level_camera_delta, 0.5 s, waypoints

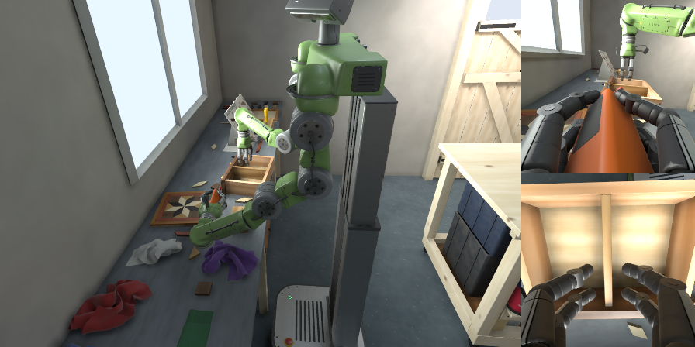R -114 784 1451, 0 100 0, -22 0 -98, 36, tips 18 -26 146, 18 26 146, -18 26 146, -18 -25 146. L -230 756 1093, 7 -2 100, 100 0 -7, 15, tips 21 14 144, 18 -17 145, -18 -19 145, -18 18 145. Base. Camera 1729, -2 51 86, 100 5 0

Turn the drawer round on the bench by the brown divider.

R499567502500500503501t500500500i500501500m500501500r500500500 L499500500500500500485t498469481i499545467m499547466r499453466 B500500500
